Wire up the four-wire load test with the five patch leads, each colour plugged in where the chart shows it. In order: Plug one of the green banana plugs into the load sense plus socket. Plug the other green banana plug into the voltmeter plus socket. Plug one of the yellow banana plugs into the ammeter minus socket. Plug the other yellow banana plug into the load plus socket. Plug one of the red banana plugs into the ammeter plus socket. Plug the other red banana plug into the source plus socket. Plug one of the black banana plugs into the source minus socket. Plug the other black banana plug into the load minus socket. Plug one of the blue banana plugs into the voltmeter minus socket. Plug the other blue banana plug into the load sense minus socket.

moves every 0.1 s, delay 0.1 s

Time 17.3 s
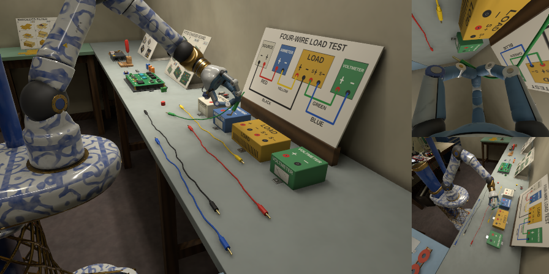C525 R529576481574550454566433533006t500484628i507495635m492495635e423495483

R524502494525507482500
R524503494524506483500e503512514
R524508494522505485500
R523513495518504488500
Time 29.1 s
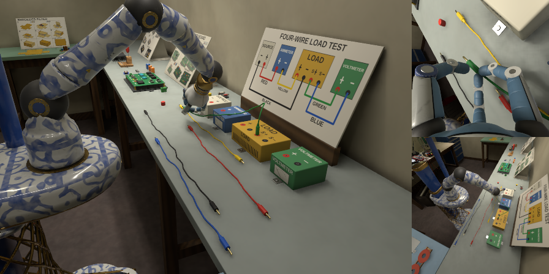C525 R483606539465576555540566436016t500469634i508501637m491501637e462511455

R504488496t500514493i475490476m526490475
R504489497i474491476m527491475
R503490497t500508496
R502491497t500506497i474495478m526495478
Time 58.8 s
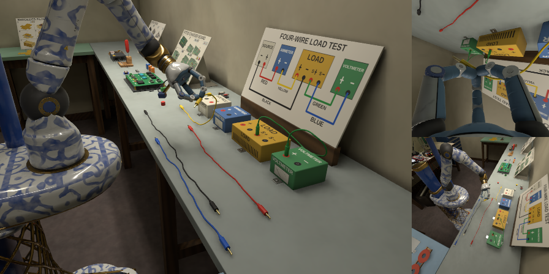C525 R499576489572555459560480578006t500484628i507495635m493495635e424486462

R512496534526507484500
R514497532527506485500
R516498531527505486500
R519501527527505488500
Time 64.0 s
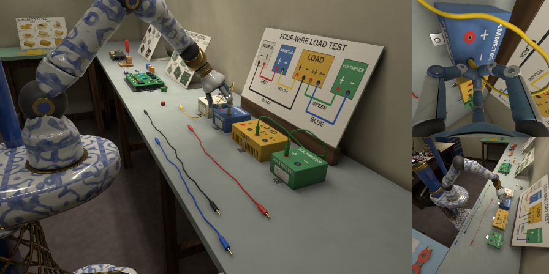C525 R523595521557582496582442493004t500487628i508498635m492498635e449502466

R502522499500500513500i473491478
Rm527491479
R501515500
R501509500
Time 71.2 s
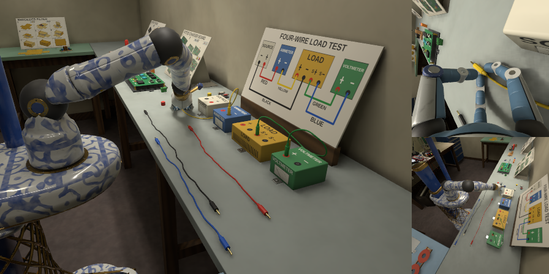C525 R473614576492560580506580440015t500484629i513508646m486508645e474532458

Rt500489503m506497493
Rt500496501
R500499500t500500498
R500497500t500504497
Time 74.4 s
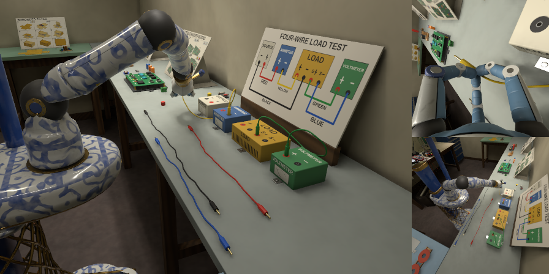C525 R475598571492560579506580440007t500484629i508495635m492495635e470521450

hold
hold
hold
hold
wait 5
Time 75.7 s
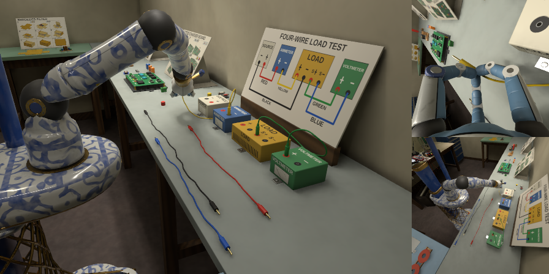C525 R475598571492560579506580440007t500484629i508495635m492495635e470521450

hold
hold
hold
hold
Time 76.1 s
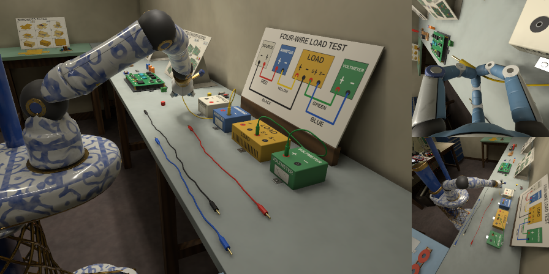C525 R475598571492560579506580440007t500484629i508495635m492495635e470521450

hold
hold
hold
hold
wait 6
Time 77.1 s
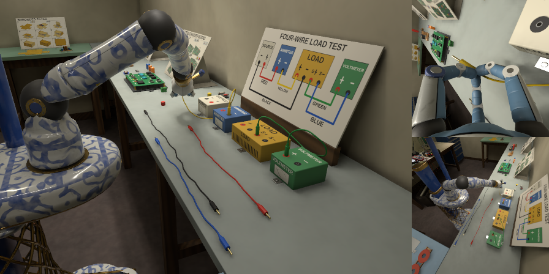C525 R475598571492560579506580440007t500484629i508495635m492495635e470521450

hold
hold
hold
hold
hold
Rm526494477
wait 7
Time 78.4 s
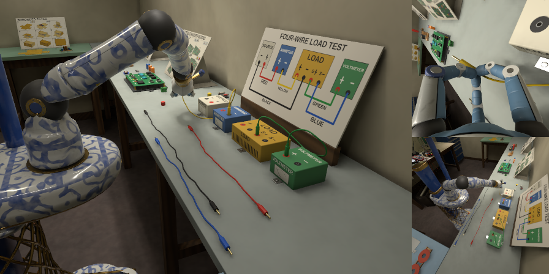C525 R475598571492560579506580440007t500484629i508495635m492495635e470521450

hold
hold
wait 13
R503496497495500496500
R507492493490499491500
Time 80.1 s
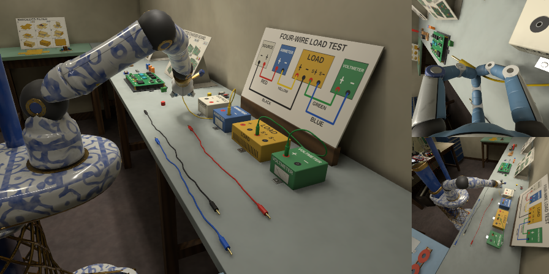C525 R475598571492560579506580440007t500484629i508495635m492495635e470521450

R510488489485498488500
R515484485481498486500
R520478480478496483500
R525473474477493481500e464472514
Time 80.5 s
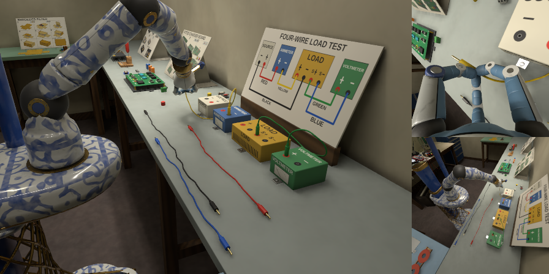C525 R480594566501575566519564426006t500484629i508495635m492495635e457506457

R532468467479490480500
R537465462482487479500
R538464460483485480500
R538464459483485481500
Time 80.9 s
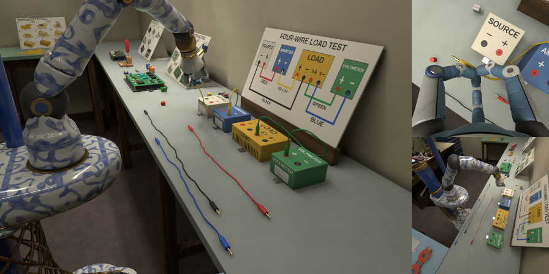C525 R491584554515588545541536416006t500484629i508495635m492495635e445496459

R539465459482485483500
R538465460482484484500
R539466459481484485500e499497490
R538471458480484485500
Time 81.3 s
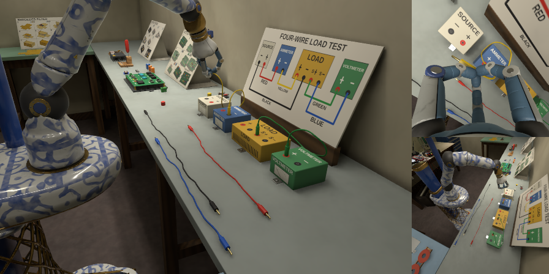C525 R509567535533590527567498426006t500484629i508495635m492495635e441492454

R534491455479484485500
R527514454477485485500
R520527457476488483500
R516531462476491480500
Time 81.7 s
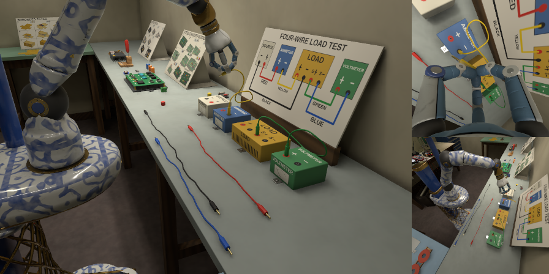C525 R524562515548587509577463449006t500484629i508495635m492495635e440491451

R511529469477494478500e493499514
R509525476479496477500e498504518
R509525481481498479500
R510525485484500483500
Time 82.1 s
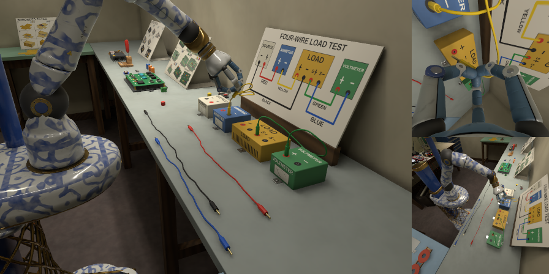C525 R530574501572568489564428474006t500484629i507495635m492495635e437490456

R510523491490500489500
R508519495495500494500
R505513497498500498500
R503508499
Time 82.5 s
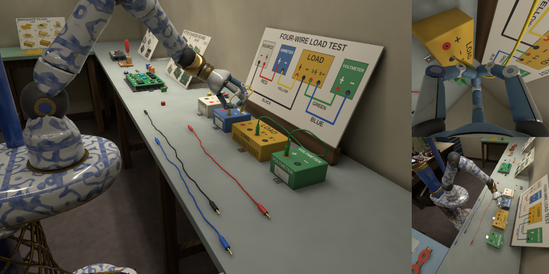C525 R535582496583552480551415487006t500484629i507495635m492495635e442496463

hold
R500501500
hold
hold
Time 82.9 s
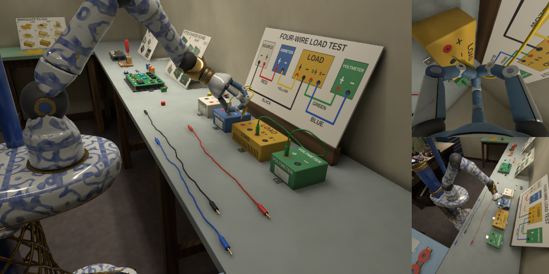C525 R536585496583552479550415488006t500484629i507495635m492495635e444497464

hold
R500503500498500495500
R499505500496500491500
R499507502496500490500
R499507502497500491500
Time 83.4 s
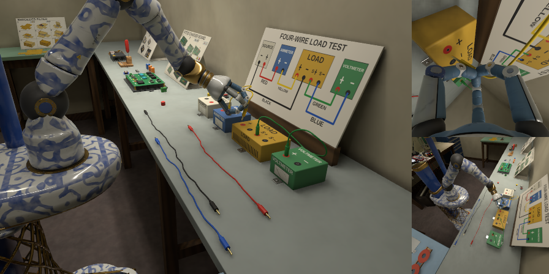C525 R535586496586546478545411490006t500484629i507495635m492495635e445498466

R499508501498500494500
R499506500
R500505499
R500504499
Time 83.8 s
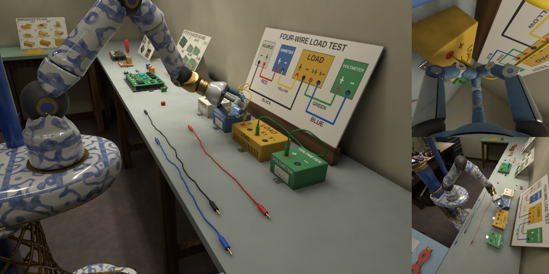C525 R535589497590538477537407493006t500484629i507495635m492495635e447502470

R498504500500500501500
R496504501501500502500
R495504501501500502500
R495505501501500503500
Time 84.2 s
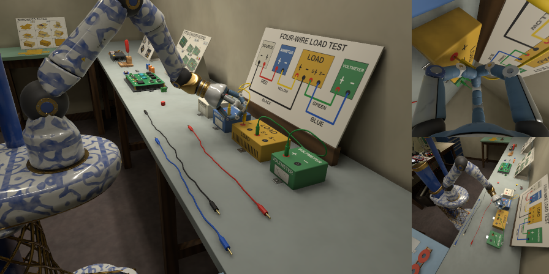C525 R534590497589539477538408492006t500485629i507496635m492495635e448502470

hold
hold
hold
hold
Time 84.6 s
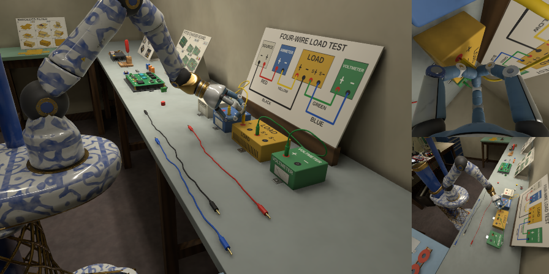C525 R533592497588541477540409492006t500485629i507496635m492495635e447502470

R499500500
hold
hold
hold
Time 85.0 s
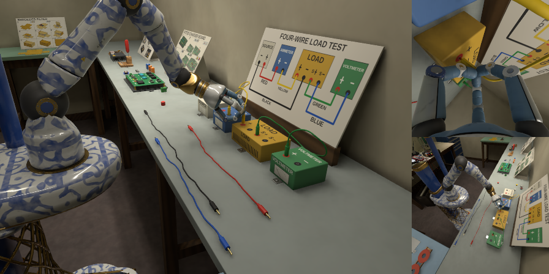C525 R533592497588541477540409492006t500485629i507496635m492495635e447502470

hold
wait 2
R500502500501500507500
R501504500503501514500
R502505499505501518500
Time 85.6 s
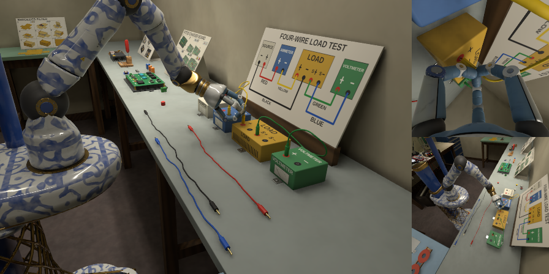C525 R533592497587544478543410491006t500485629i507496635m492495635e447502469

R502507499505500520500
R502509500505499521500
R502512500505500521500
R502512500506500521500
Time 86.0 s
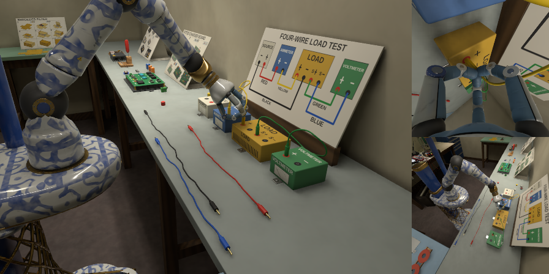C525 R534594497570569481568428485004t500486628i507497635m492497635e448499463

R503515500506500521500
R503518499505500521500
R503520499504499519500t500504497
R502520500503499512500
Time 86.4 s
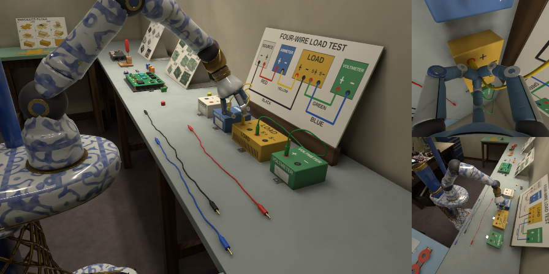C525 R534595497548587487585450480004t500487627i507499634m491498634e453501455

R501519500501500506500
R500513500t500503499
R500507500
R500501500e502501497
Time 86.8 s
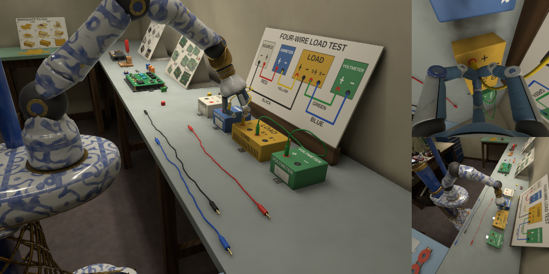C525 R534595497542590489588457480004t500487627i507499634m491498634e456503452

R500497500
R500497501
hold
hold
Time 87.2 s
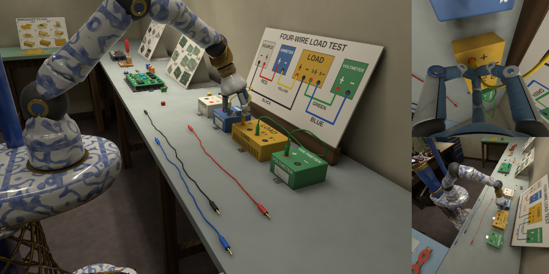C525 R534595497541590489588457480005t500487628i507497635m491496635e456503451

hold
Rt500501500i509506505m492505504
Rt500501500i510508506m490508506
Rt500499500i511509507m489509507
Rt500499500i512509506m489510506
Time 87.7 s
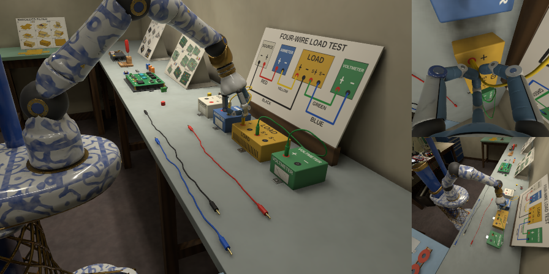C525 R534594497541590489588457480011t500488628i513501639m485500639e456503452

R500500499i504505504m497506504
Ri498502503m503503503
Ri495501502m506501502
Ri496501502m505500502
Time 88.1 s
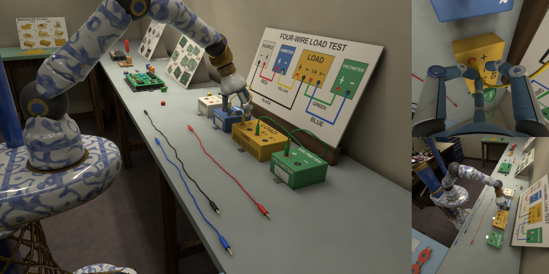C525 R534594497541590489588457480020t500486628i518507644m481508645e456503452

Rm503501501
hold
Ri499500501
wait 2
R495489501501500499500m500500501
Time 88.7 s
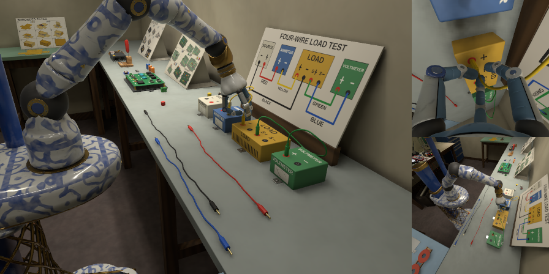C525 R534594497541590489588457480016t500487628i515508647m485509646e456503452

R489479502502501498500
R475474505505503496500
R462476509509505495500
R451480511515507497500
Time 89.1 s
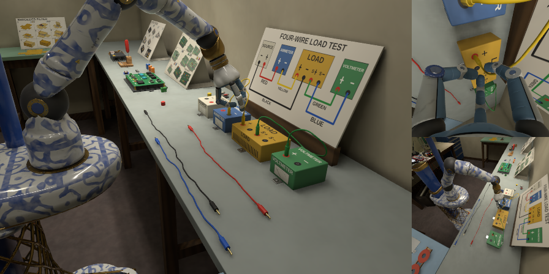C525 R527586499545589493586455475016t500487628i515508647m485509647e449497450

R447485511520509502500
R459497506523512508500
R473509501525513512500e490493477
R484516498526513514500
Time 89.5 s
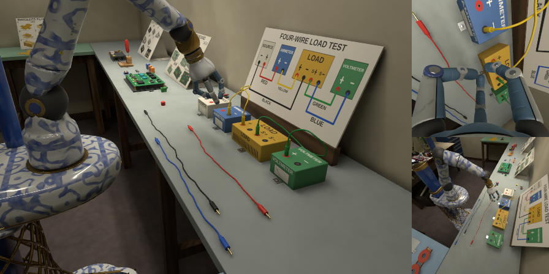C525 R507582503541590513582469451016t500487628i515508647m485509647e432486446

R488517497526513514500
R490517497526512515500
R492517497527510516500
R493515496527508517500
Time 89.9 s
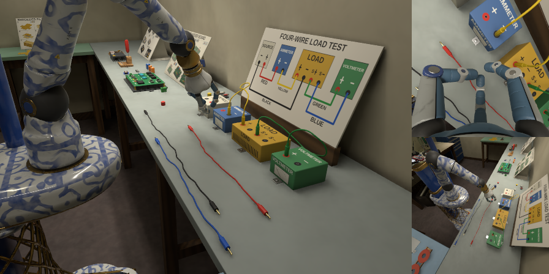C525 R502588503530589536575502433016t500487628i515508647m485509647e435487434

R494513497526506519500e536544430
R494512498524504522500e536554433
R495511497521502524500e532558445
R495513498516501526500e529556461
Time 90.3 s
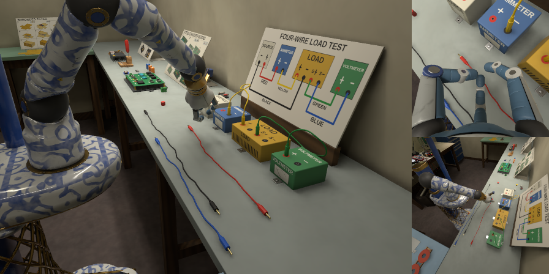C525 R498594502508574567558551437016t500487628i515508647m485509647e448503408

R493515498512499528500e526550477
R492517499506498527500e523538493
R492517499501498523500
R493514500499499516500
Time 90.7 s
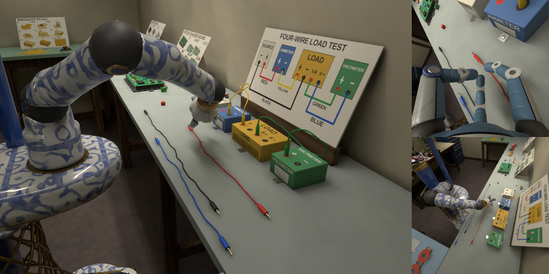C525 R494601501481562576534577446016t500487628i515508647m485509647e459523397

R495510499498499510500
R497506499498499506500
R498504500498499504500
R499502500
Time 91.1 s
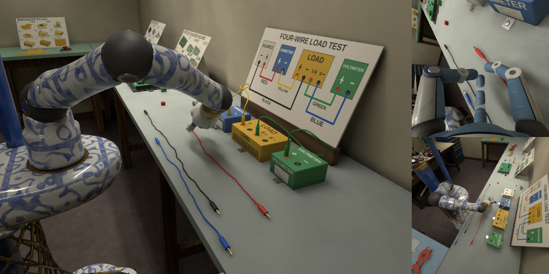C525 R492605501471560575523580444016t500487628i515508647m485509647e463528400

hold
hold
R497503509
R495506519
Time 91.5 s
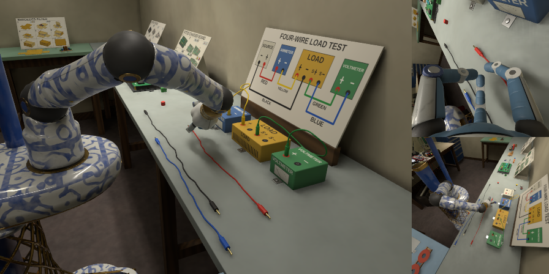C525 R492605501471561574522580444016t500487628i515508647m485509647e464528400

R493509525
R492511527
R493515522
R495517515
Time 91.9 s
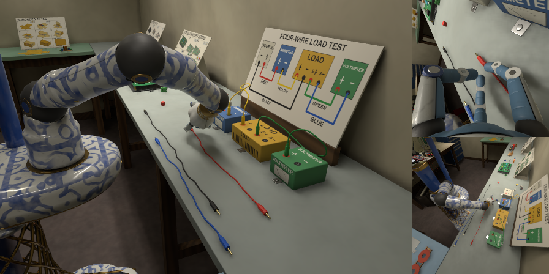C525 R489609512470560574522580444016t500487628i515508647m485509647e468529406

R497515508
R499512504
R499507501
Ri501506501m499505501
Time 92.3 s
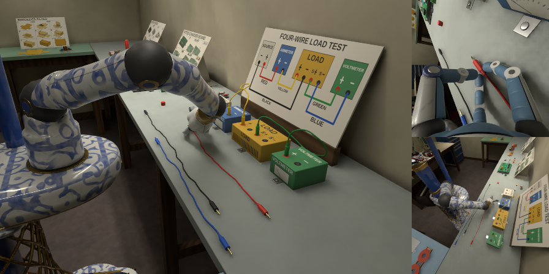C525 R488615515470560574522580444014t500487628i514505646m485505646e471533409

Ri501511502m499510502
Ri502515503m498515503
R500504501t500489507i491501491m508501491
R500506501t500480507i489497487m511497487
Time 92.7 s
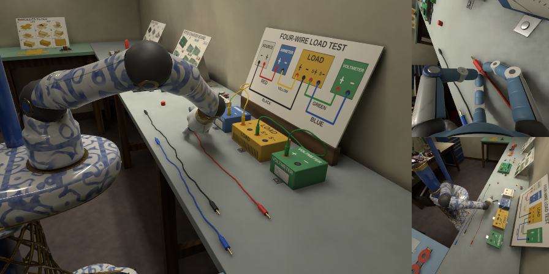C525 R488615515471560574523580444014t500486628i515505645m486506645e471533409

R500507501
R500504500t500490501
hold
R500500501t500500498
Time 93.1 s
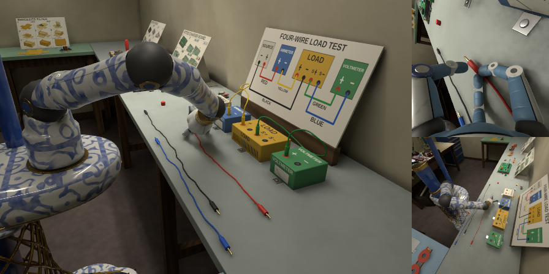C525 R488616515471561574523580444018t500467634i509500635m491500635e471534410

R500498501t500502499
R500495500t500504499
R500492500m505501497
R500489500e498498496
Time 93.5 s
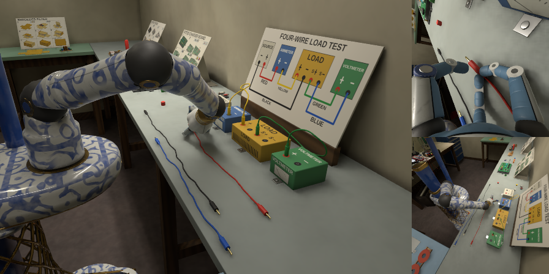C525 R488615515471561574522580444017t500470633i509502635m491502635e471533410

R501488501t500501500m505500497e498497497
R502488501i495500497e498495501
R502487502m505500497
R503487503
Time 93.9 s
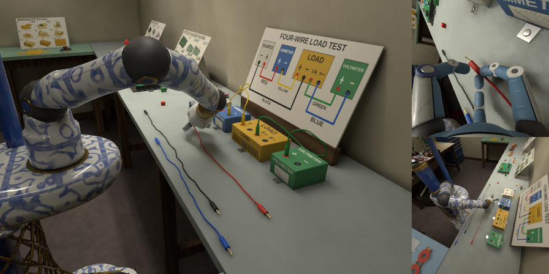C525 R488611516471561574523580444016t500471633i509502635m491503635e470531409

R504486503t500499501i491498494m509497494
R504486504t500505498i484494488m516494488
R503487503t500511495i478490480m522490480
R503488503t500512494i477491479m523491479
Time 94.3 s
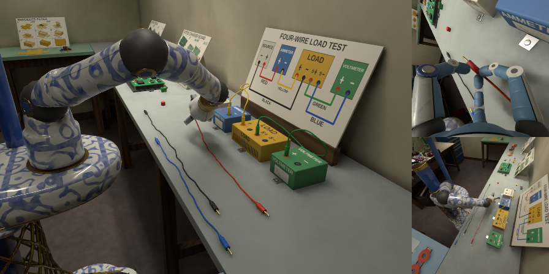C525 R490604517471561574523580444013t500474632i509500634m491500634e469528410

R503489503t500512494i473491479m527491479
R502490503
R502492502t500505499
R501495501t500506498i474494478m526494478
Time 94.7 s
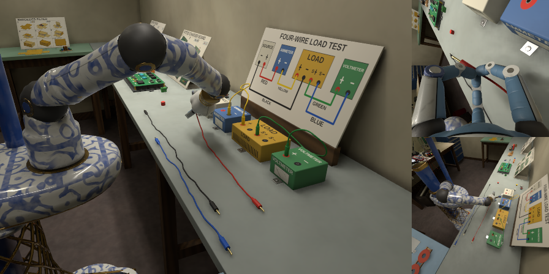C525 R491600518471561574522580444007t500484628i507495634m493495634e468525412

R500498500501500500500t500507497
hold
hold
hold
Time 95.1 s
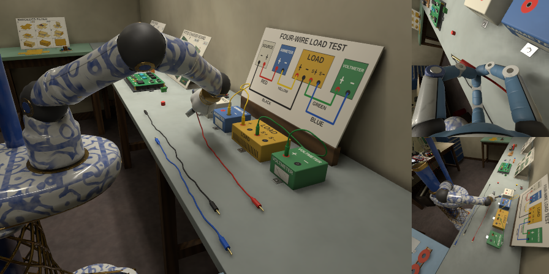C525 R491599518471560574522580444006t500484628i508495635m493495635e468525411

hold
hold
hold
hold
R500500500
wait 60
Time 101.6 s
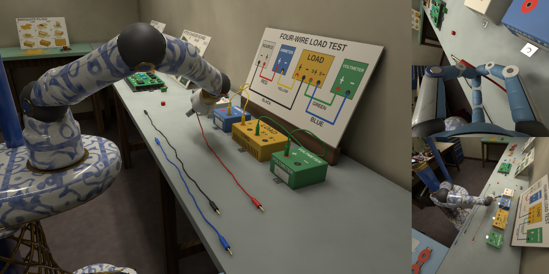C525 R491599518471560574522580444006t500484628i508495635m493495635e468525411

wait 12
R501497501502498495500
R502493501504495489500
R502489501506492484500
R503487502507490480500
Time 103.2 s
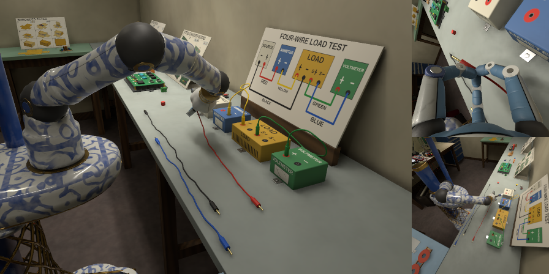C525 R492597519473560575534579449006t500484628i508495635m493495635e467525411

R503485503508488476500e496502489
R504484503508487474500e496503487
R504483503508487473500
R504483503508487472500
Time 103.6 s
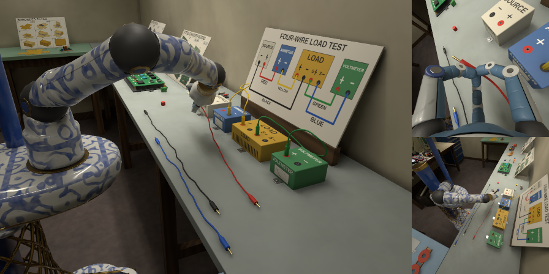C525 R493590520481560578568565466006t500484628i508495635m493495635e465525406

R504482503507487471500
R504483502506488472500
R504483503506488472500
R504483503505488471500
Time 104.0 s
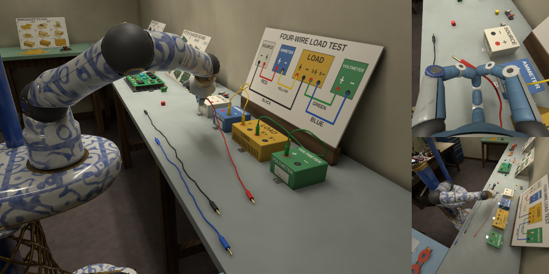C525 R495583521492558581593533486006t500484628i508495635m493495635e463525402

R504483503504488471500e496502492
R504484503504488471500
R506488504503488470500
R509492505502489470500
